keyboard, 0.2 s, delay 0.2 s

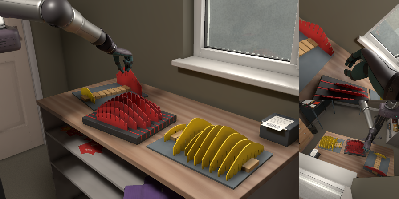R -138 429 1494, 13 99 10, 75 -16 65, 10, tips 15 34 124, 23 59 125, 7 60 125, -10 40 66, -21 39 59. Base. Camera 632, -1 37 93, 100 4 0

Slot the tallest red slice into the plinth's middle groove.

> a1 r3 w46 e1 l1 x1
